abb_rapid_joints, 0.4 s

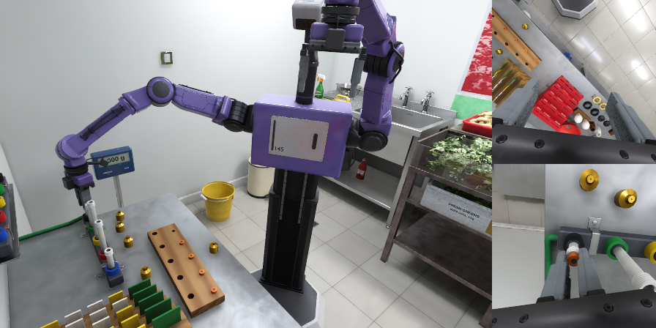R joints 136 55 -13 61 -10 -69 3, 435 -677 105, 0 0 -100, 34 94 0, 16. L joints 159 -5 30 45 56 -151 90, 459 74 581, 0 0 -100, 0 100 0, 94. Torso joints 813. Base. Camera 1106 77 704, -87 -23 -44, -28 96 4
T_ROB_R: MoveAbsJ [135.6,54.8,-13.3,61.2,-9.6,-69.3,2.7], vmax, fine, tool0;
T_ROB_R: g_MoveTo 15.9;
T_ROB_L: MoveAbsJ [159.1,-5.4,29.6,45.1,56.4,-151.0,89.7], vmax, fine, tool0;
T_ROB_L: g_MoveTo 94.0;
Set_torso [812.6];
Set_base [0.0,0.0,0.0];

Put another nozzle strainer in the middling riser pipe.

T_ROB_R: MoveAbsJ [135.8,54.8,-13.5,61.5,-9.7,-69.0,2.6], vmax, fine, tool0;
T_ROB_R: g_MoveTo 35.9;
T_ROB_L: MoveAbsJ [159.2,-5.3,29.6,45.2,56.4,-151.0,89.7], vmax, fine, tool0;
